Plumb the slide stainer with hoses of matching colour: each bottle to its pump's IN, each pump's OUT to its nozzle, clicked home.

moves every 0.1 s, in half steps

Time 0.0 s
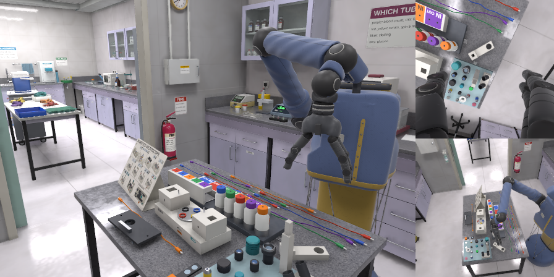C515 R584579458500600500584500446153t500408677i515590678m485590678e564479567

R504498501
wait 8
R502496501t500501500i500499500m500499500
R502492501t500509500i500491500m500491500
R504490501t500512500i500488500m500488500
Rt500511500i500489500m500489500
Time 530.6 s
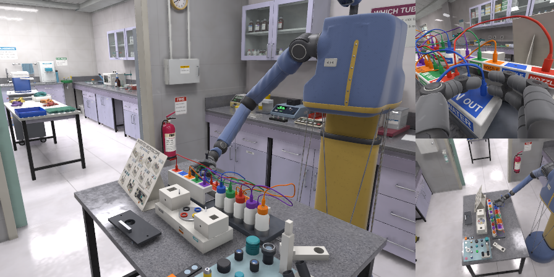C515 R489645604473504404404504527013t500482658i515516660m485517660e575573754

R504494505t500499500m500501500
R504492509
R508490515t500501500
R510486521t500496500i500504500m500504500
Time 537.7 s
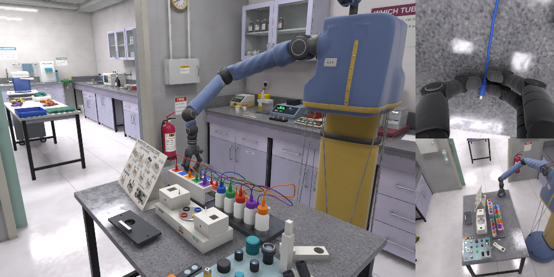C515 R475668676499600500433500426008t500482658i515512660m485513660e533525750

Ri500495500m500501500
Ri500495500
hold
Ri500496501
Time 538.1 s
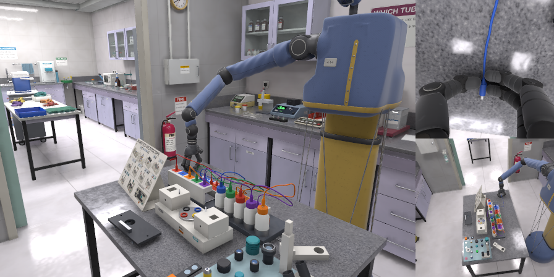C515 R475668676499600500432499426008t500481658i515509660m485513660e533525750

Ri500496501
Ri500495500
Ri500495500
Rt500503499i500499499m500498499
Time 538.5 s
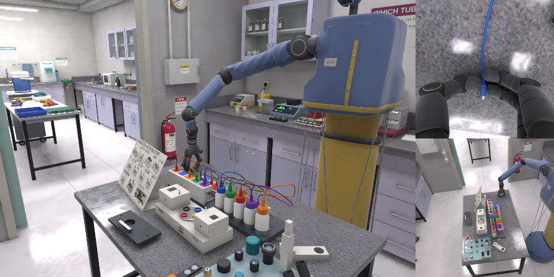C515 R475668676499600500432499426007t500481658i515506660m485514660e533525750

Rt500506498i500497498m500496498
Rt500509496i500496497m500494497
R504500502t500508497
R504496502
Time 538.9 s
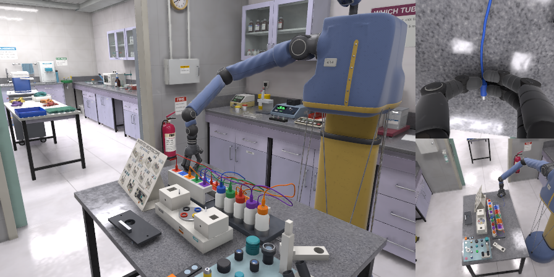C515 R475668676499600500432499426004t500484657i515506659m485514659e533525750

R504490502i500495498
R504482500t500505498i500496498m500494498
R503474499t500503499i500497499m500496499
R502472501i500498499
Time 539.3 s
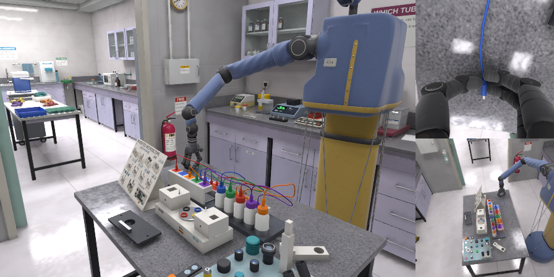C515 R475664676499600500432500426004t500484658i515506660m485514661e533523751

R504476502
R504480500t500503499
R503486499i500497499
hold
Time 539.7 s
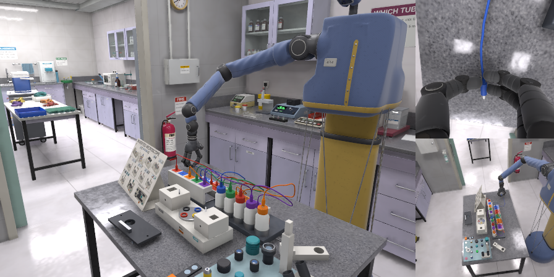C515 R476661676499600500432500426004t500484658i515506660m485514661e532520752

hold
hold
hold
R502482496500504500500
R502466492498508499500
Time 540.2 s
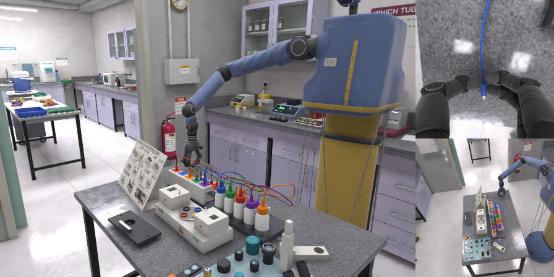C515 R476660676500600500432500427004t500484658i515506660m485514661e532519752

R500446478497512496500
R499430462495518493500
R497420445489524490500
R497418436488528489500t500505499i500496498m500495498
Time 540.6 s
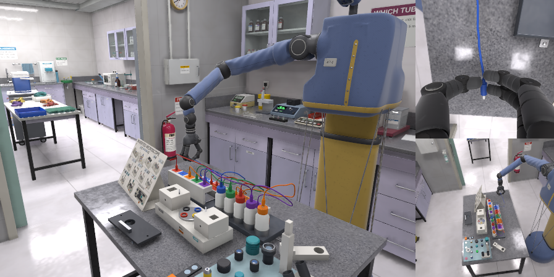C515 R475647668504600495423500437004t500484658i515506660m485514661e530515752

R496418428488528489500t500505498m500494497
R498420425485526490500t500506497i500495497m500493497
R498422425485524490500t500507497i500494497
R496420424486524493500t500507496i500494496m500492496
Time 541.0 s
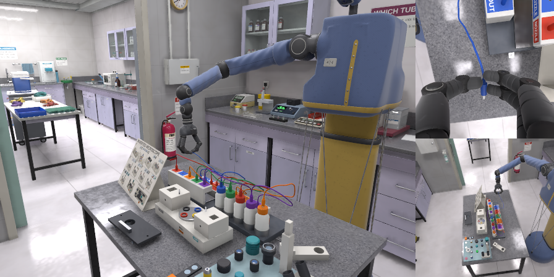C515 R474630652509598484412500453003t500485658i515506660m485514661e529515749

R497424422486524493500
R498424420483524494500t500506497i500495497
R500426421481524493500i500494497e493498492
R496424424481524493500t500507497e488482492
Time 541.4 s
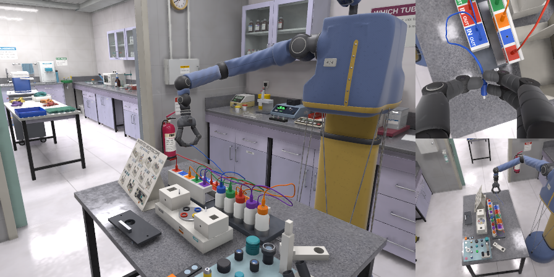C515 R473614634509595471404500471002t500485658i515505660m485514661e527515747

R498422425480526494500
R499422423478528495500
R501424424475528496500
R499424428472530497500e512508513
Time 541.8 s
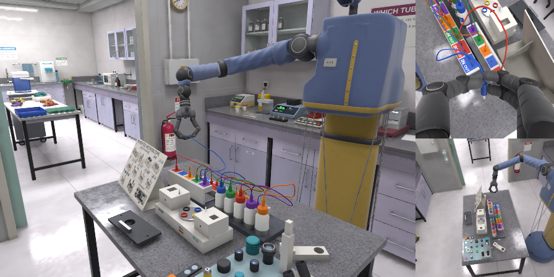C515 R472598617505589455400501490002t500485658i515505660m485514661e526513747

R500426430471532499500
R501432436469534500500
R500444451471530503500
R501462467476524503500e528512530
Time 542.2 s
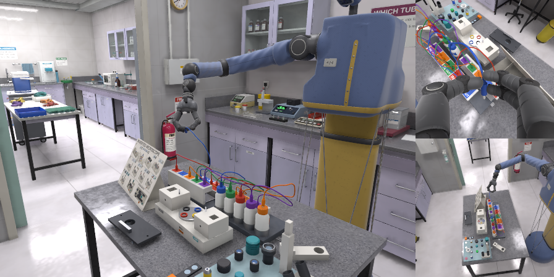C515 R471583604493578438401502514002t500485658i515505660m485514661e530511752

R502470474478522504500e533542524
R503476477478524504500
R503480481477526506500t500504499i500496498m500493497
R503484486476528508500t500506498i500495497m500492496
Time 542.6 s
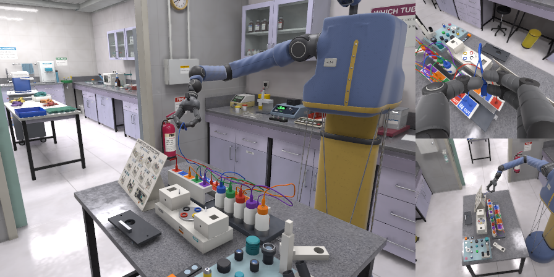C515 R471578598479567429405503531002t500485658i515505660m485514661e537521757

R505494491474530511500t500506497i500494497
R505504496470534514500t500507496i500494496m500491495e587612524
R504522502469536516500e589594528
R503536508470536519500e588582525
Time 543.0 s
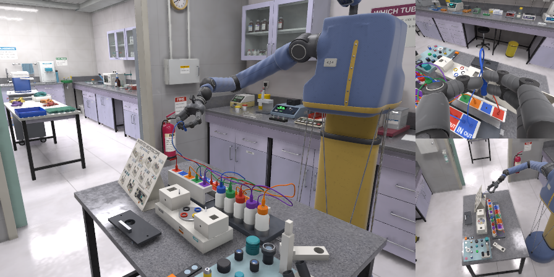C515 R470579597456550425415503552002t500485658i515505660m485514661e552541762

R504552513472536519500t500507497e587584515
R505568516474534520500e586594499
R503580515476532521500e575596484
R502592514477530522500e557590468
